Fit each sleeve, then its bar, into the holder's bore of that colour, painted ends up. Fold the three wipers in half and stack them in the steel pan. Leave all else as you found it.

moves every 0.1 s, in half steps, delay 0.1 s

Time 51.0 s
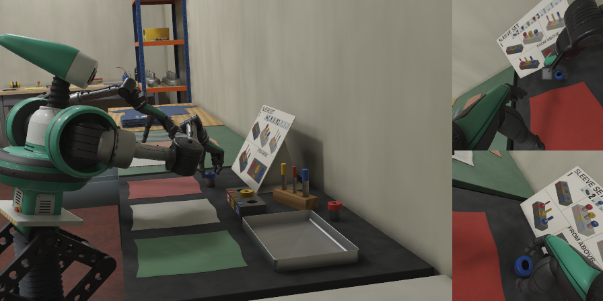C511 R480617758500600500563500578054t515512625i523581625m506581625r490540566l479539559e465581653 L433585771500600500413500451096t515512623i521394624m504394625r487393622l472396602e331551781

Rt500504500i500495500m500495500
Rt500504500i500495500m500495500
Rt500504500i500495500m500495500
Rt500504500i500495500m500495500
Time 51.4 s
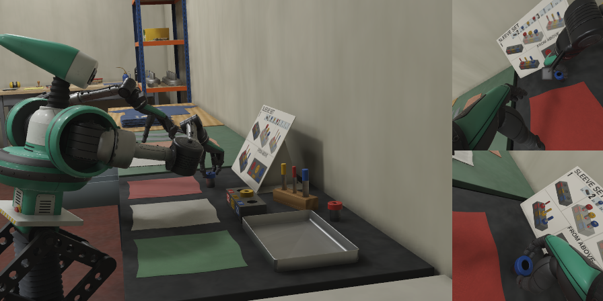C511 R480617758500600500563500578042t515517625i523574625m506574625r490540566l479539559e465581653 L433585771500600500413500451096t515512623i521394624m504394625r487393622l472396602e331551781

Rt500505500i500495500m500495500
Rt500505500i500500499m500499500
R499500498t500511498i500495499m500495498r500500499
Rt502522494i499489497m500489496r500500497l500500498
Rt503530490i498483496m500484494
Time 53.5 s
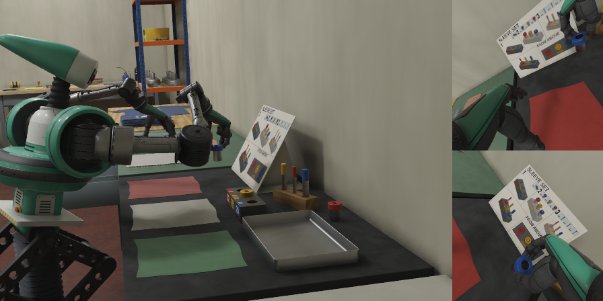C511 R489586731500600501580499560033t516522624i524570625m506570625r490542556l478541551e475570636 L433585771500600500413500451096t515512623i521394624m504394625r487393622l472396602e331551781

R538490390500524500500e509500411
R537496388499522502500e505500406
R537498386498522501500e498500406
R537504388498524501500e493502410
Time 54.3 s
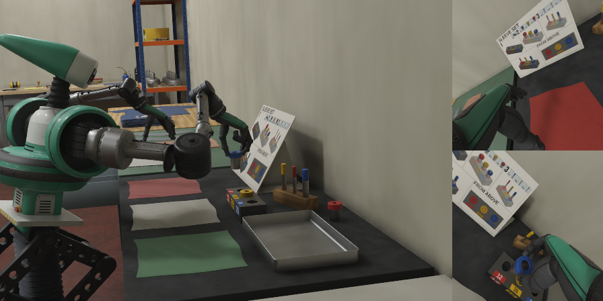C511 R504585686501600500596499529033t516522624i524570625m506570625r490542556l478541551e474571600 L433585771500600500413500451096t515512623i521394624m504394625r487393622l472396602e331551781

R534536397500520500500e463492414
R529542408498518501500
R525540422498516501500
R518532445500512500500
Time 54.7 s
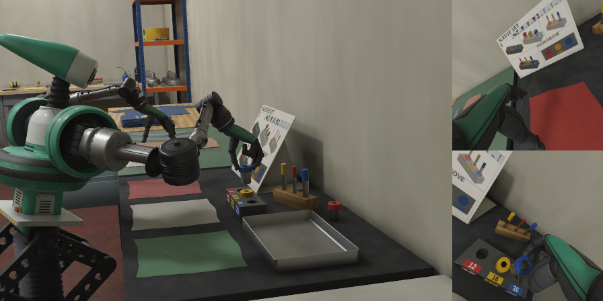C511 R511593666500600500599500515033t516522624i524570625m506570625r490542556l478541551e467570582 L433585770500600500413500451096t515512623i521394624m504394625r487393622l472396602e331551781

R513520464500508500500
R505508483
hold
hold
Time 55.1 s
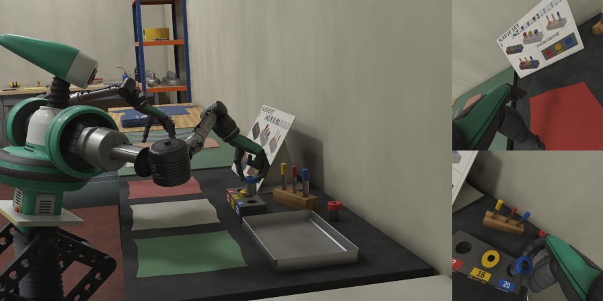C511 R514598658500600500600500509033t516522624i524570625m506570625r490542556l478541551e463568575 L433585770500600500413500451096t515512623i521394624m504394625r487393622l472396602e331551781

hold
hold
R500506500
R499516502501500498500
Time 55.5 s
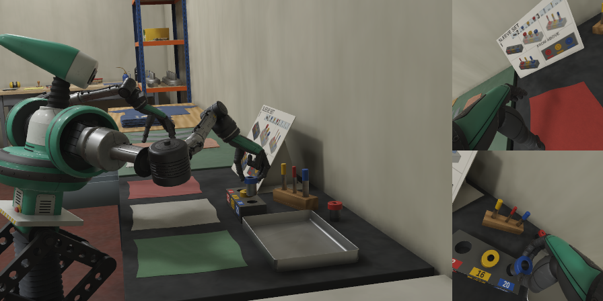C511 R514598658500600500600500509033t516522624i524570625m506570625r490542556l478541551e463568575 L433585770500600500413500451096t515512623i521394624m504394625r487393622l472396602e331551781

R500522500
R500520500
R500516500
R498512499
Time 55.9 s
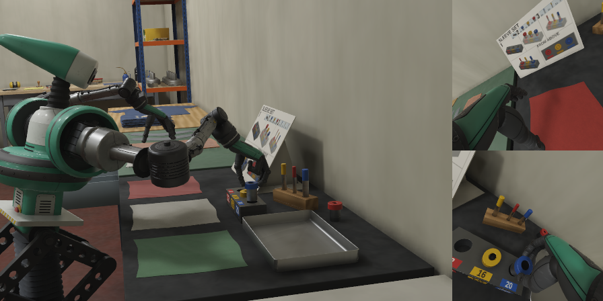C511 R514603658500600500600500509033t516522624i524570625m506570625r490542556l478541551e462569575 L434585770500600500413500451096t515512623i521394624m504394625r487393622l472396602e331551781

R498510499
R498508499
R500504500
hold
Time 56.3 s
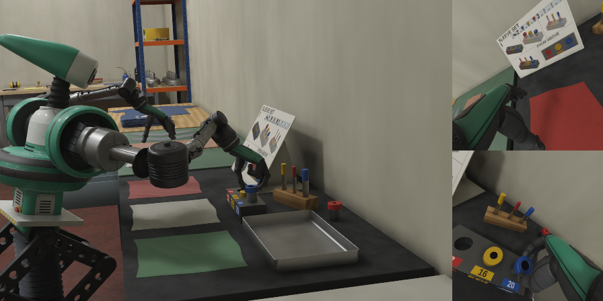C511 R514605658501600500600499509033t516522624i524570625m506570625r490542556l478541551e462569574 L433585770500600500413500451096t515512623i521394624m504394625r487393622l472396602e331551781

hold
hold
R498508499
R498520499
R498530499
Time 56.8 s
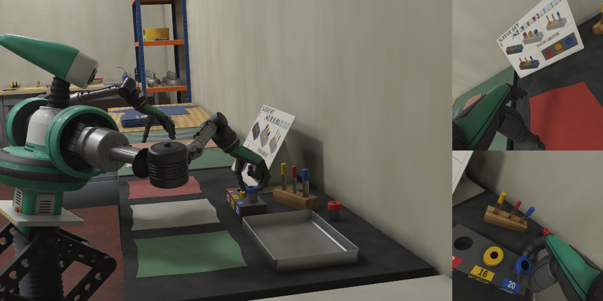C511 R514607658500600500600500509033t516522624i524570625m506570625r490542556l478541551e462570574 L433585771500600500413500451096t515512623i521394624m504394625r487393622l472396602e331551781

R500528500
R500524500
R500514500
hold
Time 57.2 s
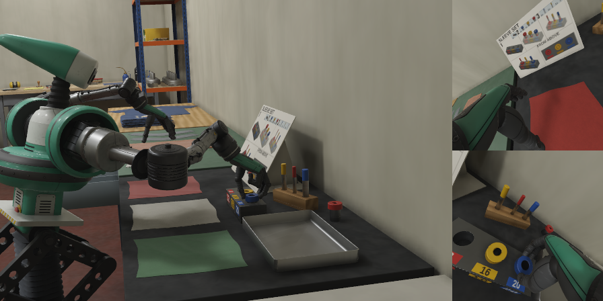C511 R514613658500600500600499509033t516522624i524570625m506570625r490542556l478541551e462571574 L434585770500600500413500451096t515512623i521394624m504394625r487393622l472396602e331551781

Rt503524493i498487496m500489496
Rt501508499i499496499m500496499
Rt500499500i500501500m500501500
Ri500501500m500501500
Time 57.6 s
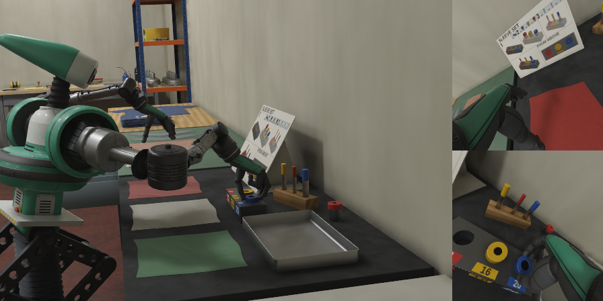C511 R514613658501600500600499509035t516520625i524570625m506570625r490542556l478541551e461571574 L433585770500600500413500451096t515512623i521394624m504394625r487393622l472396602e331551781

Rt500499500i500502500m500502500
Rt500499500i500502500m500502500
Rt500495500i500505500m500505500r500499501l500499501
Rt499491500i500510500m500510500r500497503l501497503
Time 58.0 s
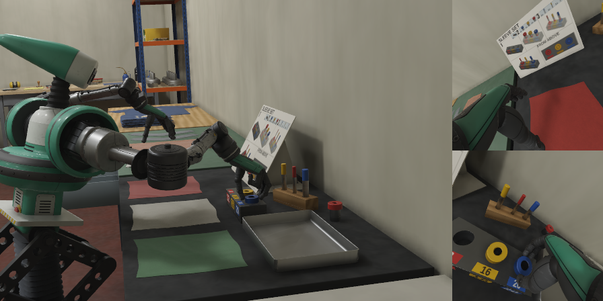C511 R514613658501600500600499509040t516518625i525573626m506573626r490542556l478541551e461571574 L433585770500600500413500451096t515512623i521394624m504394625r487393622l472396602e331551781

Ri499509500m500509500r500499506l501498505
Rr500499505
hold
Ri500501500r500500502l500500502
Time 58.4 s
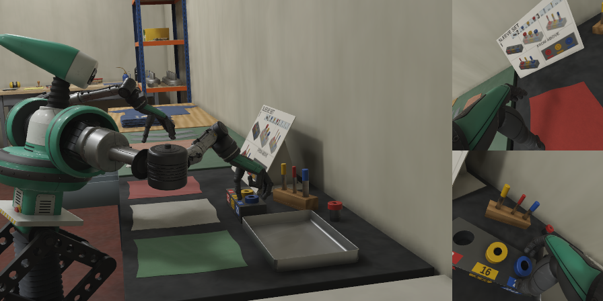C511 R514613658501600500600499509058t515510625i524583626m506583626r490540562l479539556e461571574 L433585770500600500413500451096t515512623i521394624m504394625r487393622l472396602e331551781

Rr500500502
Rr500500502l500500502
Rt500501500r500500502
Rr500500502l500500502
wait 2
R498486499
R501474498t500498500i500502500m500502500
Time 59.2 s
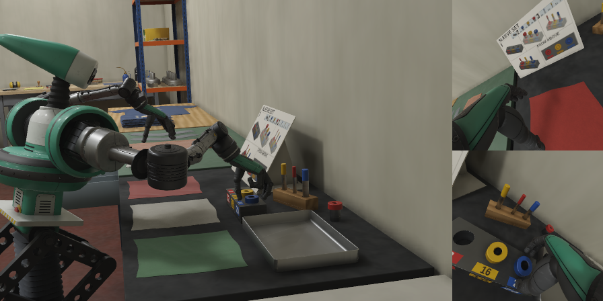C511 R514613658500600500600499509058t515510625i524583626m506583626r490540566l478539559e461571574 L433585770500600500413500451096t515512623i521394624m504394625r487393622l472396602e331551781

R511464497
R525464493
R551474488
R578488481
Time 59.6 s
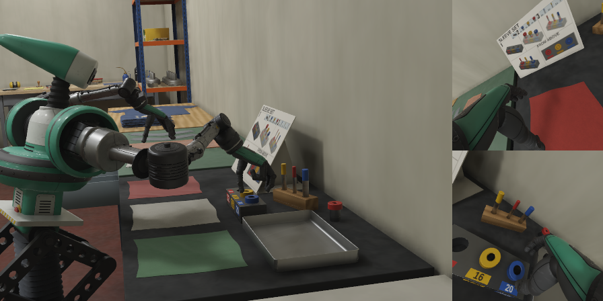C511 R517606657501600500600499509061t515509625i524585626m506585626r490540566l478539559e462570574 L433585770500600500413500451096t515512623i521394624m504394625r487393622l472396602e331551781

R598496477
R609496476e519504528
R612496474
R614496473
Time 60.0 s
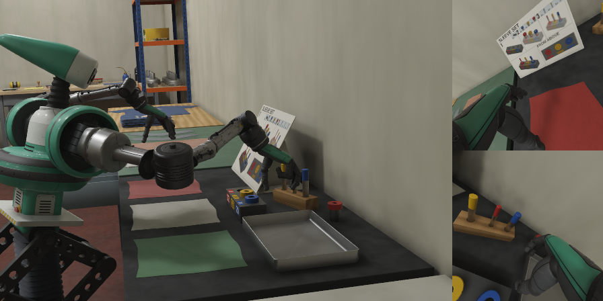C511 R538605652500600500600500509061t515509625i524585626m506585626r490540566l478539559e465571579 L433585770500600500413500451096t515512623i521394624m504394625r487393622l472396602e331551781

R614496473
R612496472
R605496474
R592496477499500498500
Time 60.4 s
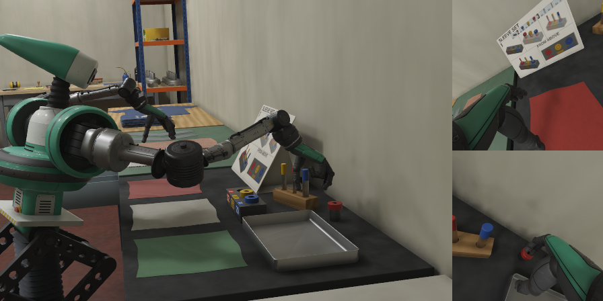C511 R560604647499600501600501509061t515509625i524585626m506585626r490540566l478539559e470573589 L433585770500600500413500451096t515512623i521394624m504394625r487393622l472396602e331551781

R567496484
R542496491
R522498496
hold
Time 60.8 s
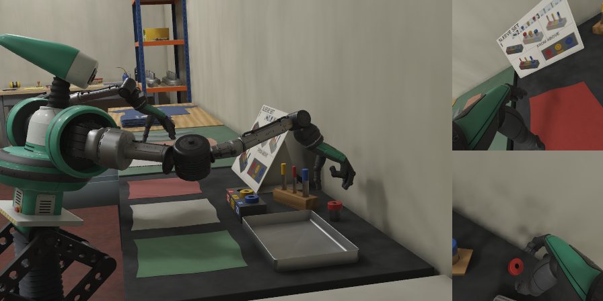C511 R572604644499600500600501509061t515509625i524585626m506585626r490540566l478539559e475571601 L433585771500600500413500451096t515512623i521394624m504394625r487393622l472396602e331551781

hold
hold
R500506500
R500516500t500501500i500498500m500498500
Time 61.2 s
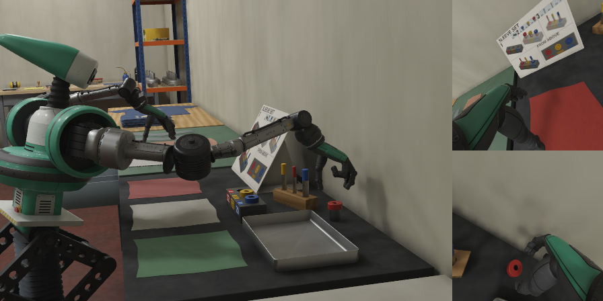C511 R573604644500600500600500509061t515509625i524585626m506585626r490540566l478539559e475571602 L433585770500600500413500451096t515512623i521394624m504394625r487393622l472396602e331551781

R502530499t500502500i500499500
R504540499t501511499i500495500m500494499r500500498l501500498
R502544499t500501500i500499500m500499500r500500501l501500500
R501540498t500499500m500501500r500500501
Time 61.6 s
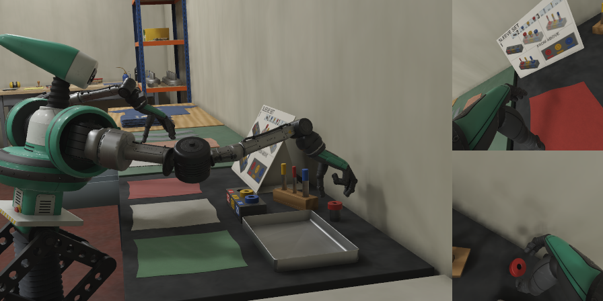C511 R574610644500600500600500509052t515514624i524582626m506581625r490540565l479539559e475573602 L433585770500600500413500451096t515512623i521394624m504394625r487393622l472396602e331551781

R501532498l500500501
R500522500
R499512502
hold
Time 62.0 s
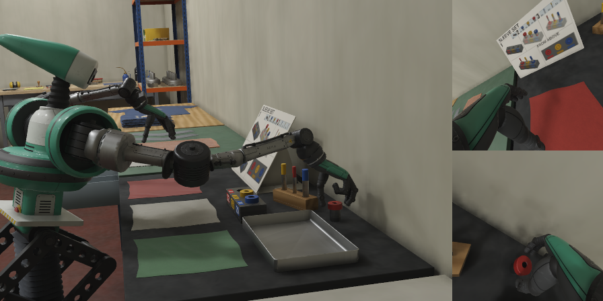C511 R574617644500600500600500509056t515511625i524583626m506583625r490540566l479539560e474576602 L433585770500600500413500451096t515512623i521394624m504394625r487393622l472396602e331551781

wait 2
Rt500505500i500495500m500495500
hold
Rt500505500i500495500m500495500
Rt500504500i500495500m500495500
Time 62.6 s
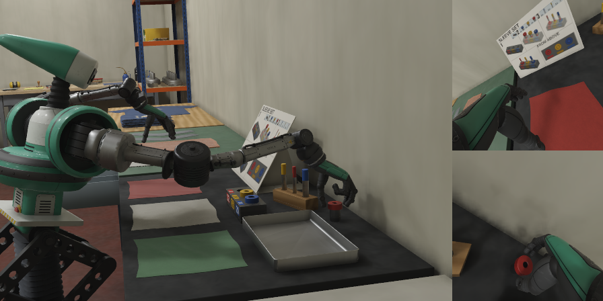C511 R574617644500600500600500509049t515515625i524579626m506579625r490540566l479539560e474576602 L433585770500600500413500451096t515512623i521394624m504394625r487393622l472396602e331551781

Rt500504500i500495500m500495500
Rt500504500i500494500m500495500
Rt500505500i500494500m500495500
Rt500501500i500494500m500495500
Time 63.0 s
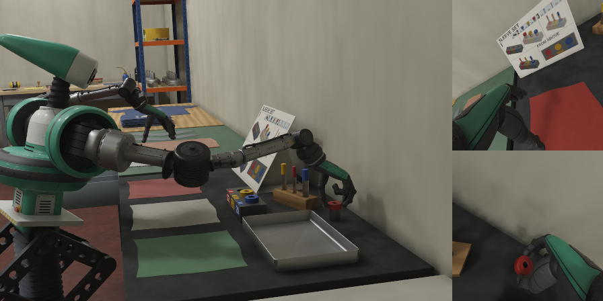C511 R574617644500600500600500509039t515519625i524573626m506573625r490540566l479539560e474576602 L433585770500600500413500451096t515512623i521394624m504394625r487393622l472396602e331551781

Rt500505499i500497499m500498499
Rt501518496i499492498m500493497r500501498l500501498
Rt502530491i498487496m500488495r500500497l501500497
Rt503532490i498484496m500486495r500500497l501500497
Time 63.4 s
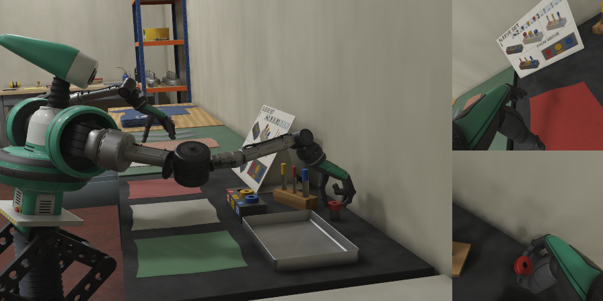C511 R574617644500600500600500509035t515520624i524571626m506571625r490540566l479539559e474576602 L433585771500600500413500451096t515512623i521394624m504394625r487393622l472396602e331551781

Ri498483495m499485495r500500497l501500498
Rt503528492i498484496m499486496r500500497l500500498
R500492500t503522494i498488497m500490497r500500497l500500498
R498480501m500490497r500500497l500500498
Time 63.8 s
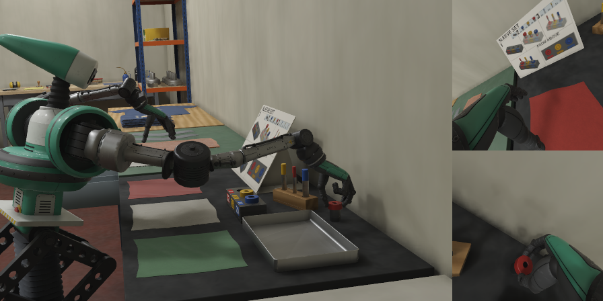C511 R574617644500600500600500509034t515521624i524570625m506570625r490540561l479539555e474576602 L433585770500600500413500451096t515512623i521394624m504394625r487393622l472396602e331551781

R492460506500498500500t503524493i498487497m500489496r500500497l500501498
R480440513500496500500t502528492i498485496m500488496l500501498e500478485
R464422525500492500500t502530490i498484495m500486495r500501498l500501498e497474476
R448414537500488500500t503532490i498483496
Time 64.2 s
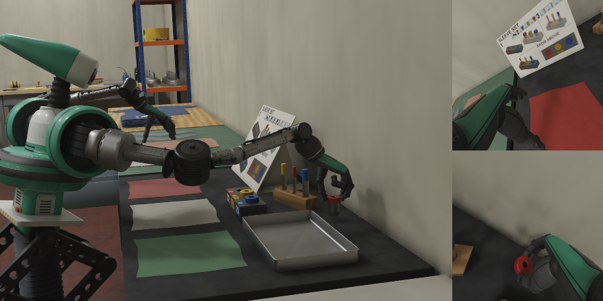C511 R572611645500600500599500511034t516521624i523571625m506570625r491540558l479540553e474574601 L434585771500600500413500451096t515512623i521394624m504394625r487393622l472396602e331551781

R434418547500486500500l500501499
R426428555500486500500r499501499
R418444561501484502500
R410464567501484502500
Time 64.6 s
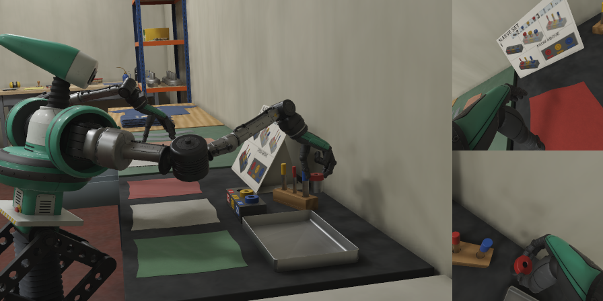C511 R560595654501600500598499519034t515522624i524571626m506570625r490541557l478541551e473570596 L434585771500600500413500451096t515512623i521394624m504394625r487393622l472396602e331551781

R405482568499484502500i498483495r500502499
R403492570500484500500e496502491
R403496570502484501500e497502495
R403502570501484502500e501504504
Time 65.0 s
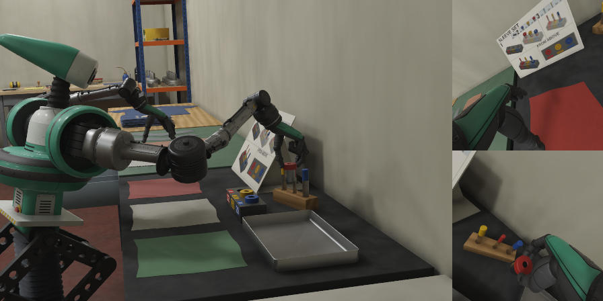C511 R542591667501600500595499530034t515522624i524571626m506570625r490543556l478541551e472571593 L434585771500600500413500451096t515512623i521394624m504394625r487393622l472396602e331551781

R405508570499484502500e503508511
R405516570499484502500
R410520567500486500500
R418524559499488502500
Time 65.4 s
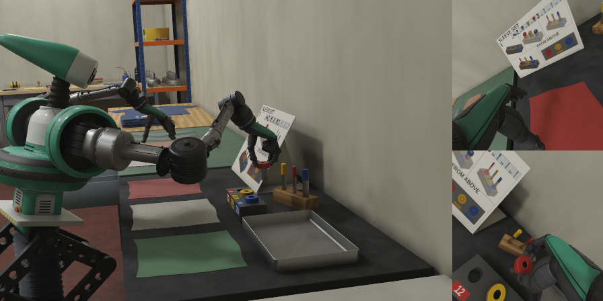C511 R522593681501600500592499540034t515522624i524571626m506570625r490543556l478541551e473572595 L434585770500600500413500451096t515512623i521394624m504394625r487393622l472396602e331551781

R435522546501490502500
R456516531
R475508516500496500500
R490502507
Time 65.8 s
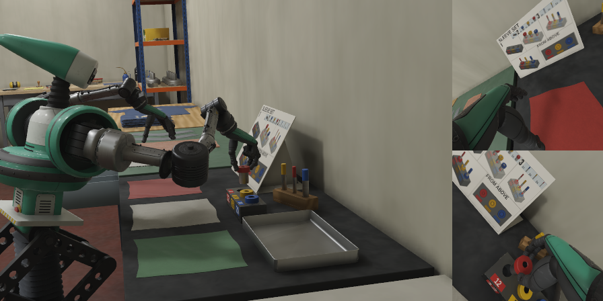C511 R509598691500600500589500546034t515522624i524571626m506570625r490543556l478541551e473575599 L433585771500600500413500451096t515512623i521394624m504394625r487393622l472396602e331551781

hold
hold
hold
R499506498
R499516498501500498500
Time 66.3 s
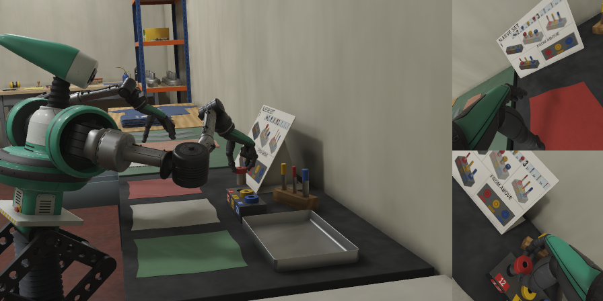C511 R508598692500600500588500547034t515522624i524571626m506570625r490543556l478541551e473576599 L434585771500600500413500451096t515512623i521394624m504394625r487393622l472396602e331551781

R499522498
R501520498501500498500
R501516498
R501514498
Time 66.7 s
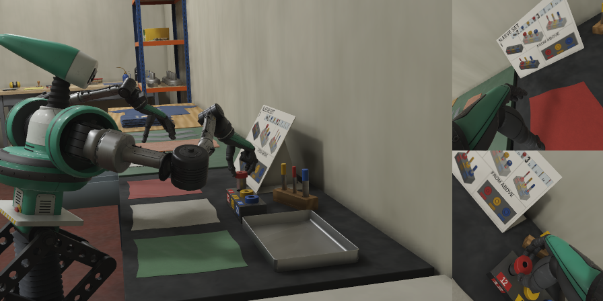C511 R508603692501600500588499547034t515522624i524571626m506570625r490543556l478541551e473577598 L434585771500600500413500451096t515512623i521394624m504394625r487393622l472396602e331551781

R498510499
R498508499
R500504500t502531490
hold
